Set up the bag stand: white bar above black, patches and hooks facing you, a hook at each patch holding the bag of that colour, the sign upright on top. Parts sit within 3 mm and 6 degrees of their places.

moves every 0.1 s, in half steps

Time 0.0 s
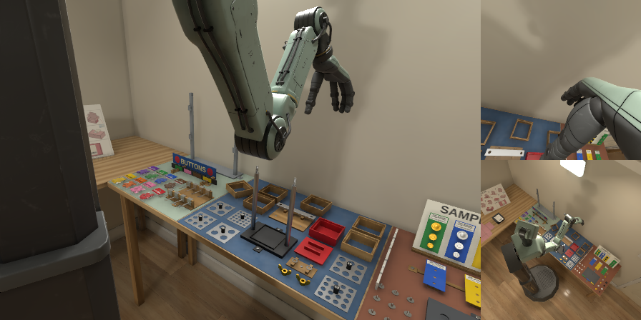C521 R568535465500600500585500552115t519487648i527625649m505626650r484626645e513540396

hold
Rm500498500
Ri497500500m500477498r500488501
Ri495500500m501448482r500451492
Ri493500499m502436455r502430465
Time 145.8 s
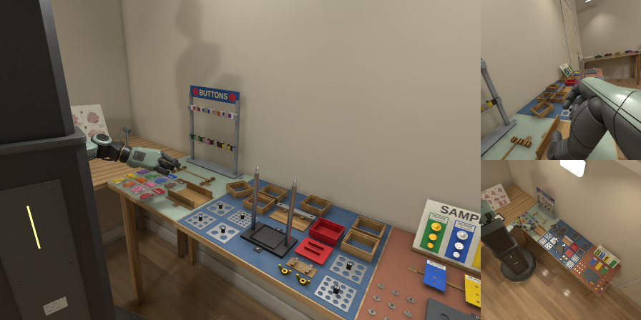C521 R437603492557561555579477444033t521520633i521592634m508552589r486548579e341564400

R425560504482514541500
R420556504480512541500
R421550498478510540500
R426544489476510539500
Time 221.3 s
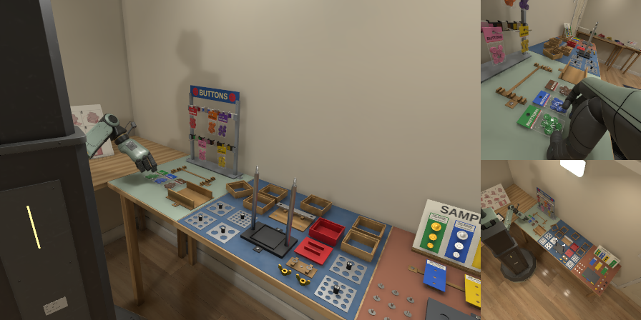C521 R399626533520595526580500440033t521520633i521592635m508552589r487549580e353587449

R510518510484500512500
R514522512481500515500
R512522511481500515500
R509522509482500513500
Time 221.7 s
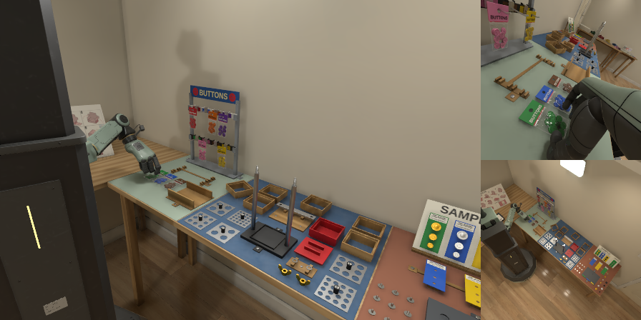C521 R401631535510599513580500439033t521520633i521592635m508552589r487549580e356584458

R505520507484498512500
R504518505484498512500
R504516502488500509500
R501512503493500505500
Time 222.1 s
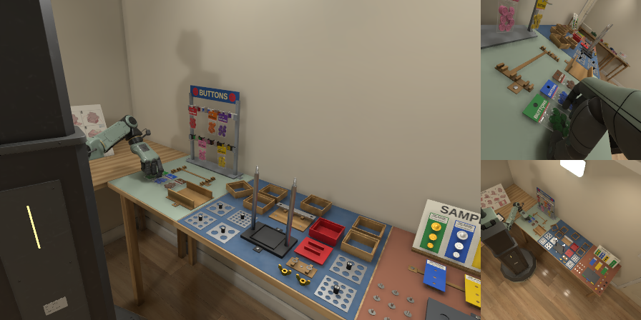C521 R401635536501600501580500440033t521520633i521592635m508552589r487549580e359581465

hold
hold
hold
R500504500t501504496i501497495
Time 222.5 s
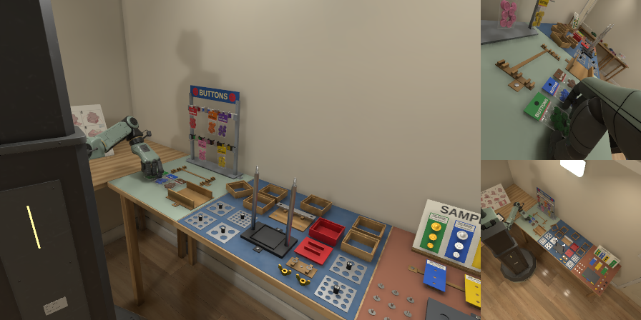C521 R401636536500600500580500440033t521520633i521592635m508552589r487549580e359581466

R500508500t501507496i501493495
R500508500t501510497i502491497
R500508500t499500500i500500499
Rt500499499i500499499m500500498r500500498
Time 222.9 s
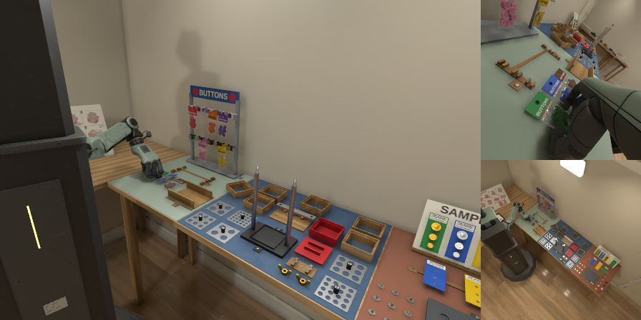C521 R401637536501600500580499440024t522527629i522587630m508552589r487549580e359580466

Rt500500499i500498499m500500496r500500496
Rt501503499i501496500
R498504499501500503500i500497500m500500496r500500496
Ri500496500m500500496r500500497
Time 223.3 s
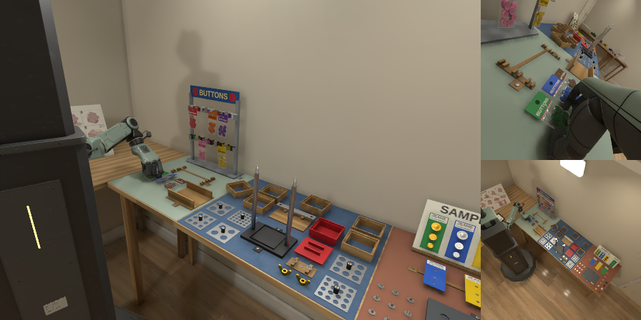C521 R401637536501600500580499440024t522526628i522586630m508552585r487549575e359581466

R501502498t500504499m500500496r500500497
R499488497506500497500t500505499i501495499m500500496r500501497
R499474497513500493500t500506499i501494499m500500497r500501497
R497474496515500490500i501493498m500500497r500501497
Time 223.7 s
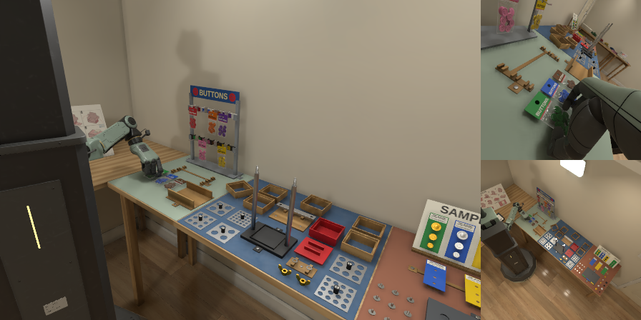C521 R401635536503600503580500440024t522526629i522586630m508553580r487550572e358582463

R499480497516500488500
R504484500522500485500t500506498m500501497r499501498
R509484505528500479500
R515482510532502474500m500501498r500501498
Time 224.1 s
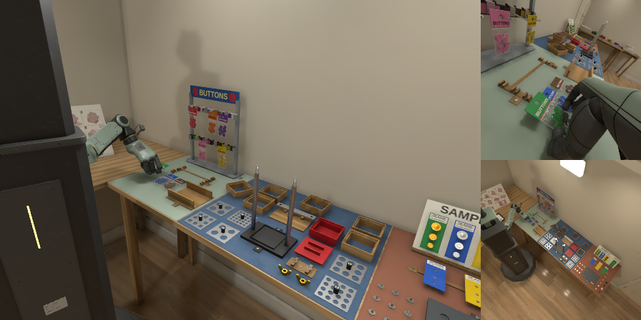C521 R402630536513597518580500440024t522526629i522586630m508553577r486551569e355586455

R521480516535502474500
R529480523536500472500
R537480529536500472500
R543482535535500474500
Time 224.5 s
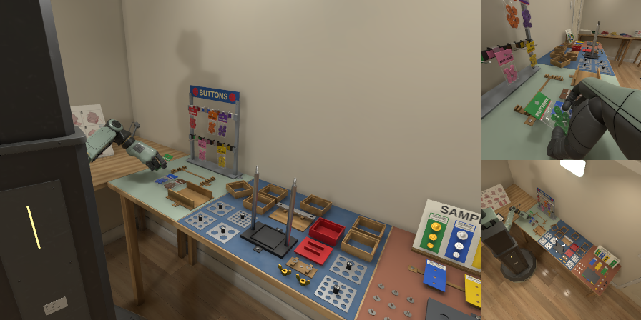C521 R410625543535582545580500439024t522526629i522586630m508554576r487551567e354588448

R546484541535500474500
R550488546536500472500
R556488549536500472500
R557490549535502474500
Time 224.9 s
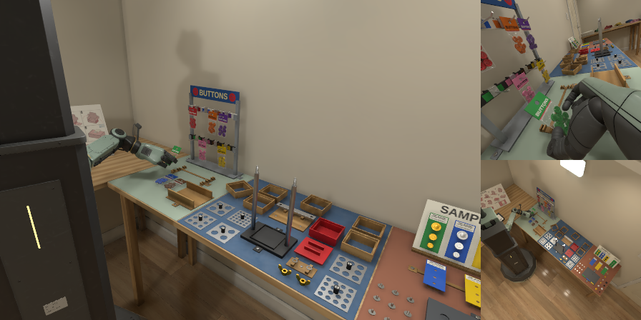C521 R422621554549559564580499439024t522526629i522586630m508554576r487551567e355588449

R551492548533502477500
R537494536526500482500
R523496521517500486500
R511498508508500493500
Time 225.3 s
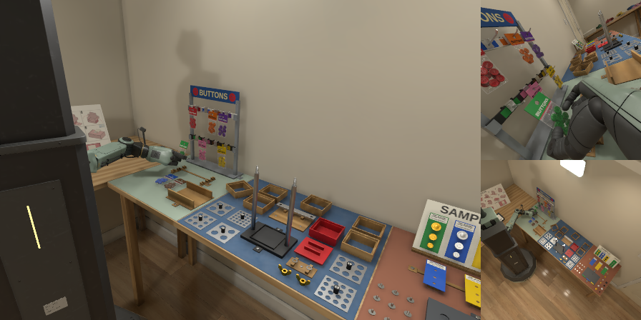C521 R431618562557537573579500439024t522526629i522586630m508554576r487551567e357585455

hold
hold
R500500500
R501498503
